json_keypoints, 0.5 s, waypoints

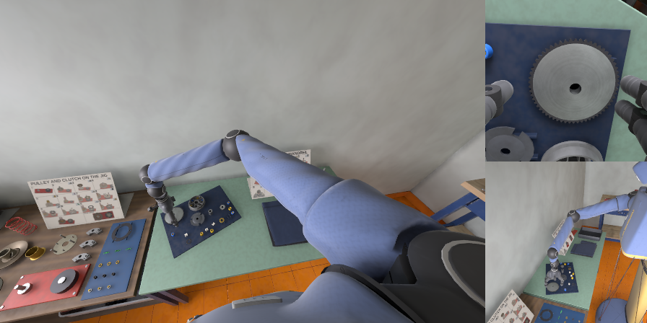R 719 235 836, 5 1 -100, 96 26 5, 118, tips 0 -71 176, 15 70 178, -15 69 178. Base. Camera 138 -26 1734, 69 -21 -69, -29 -96 0
{"arm": {"points": [713.1, 234.4, 956.0, 652.8, 217.1, 832.7, 785.6, 252.9, 839.7], "thumb": [0.0, -70.8, 176.5], "index": [15.2, 69.6, 178.3], "middle": [-15.2, 69.1, 178.3]}, "base": [0.0, 0.0, 0.000]}

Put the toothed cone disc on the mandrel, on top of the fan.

{"arm": {"points": [706.8, 231.5, 932.0, 651.3, 215.7, 806.2, 784.1, 251.5, 818.9], "thumb": [0.0, -71.0, 176.5], "index": [15.2, 69.9, 178.3], "middle": [-15.2, 69.4, 178.3]}}
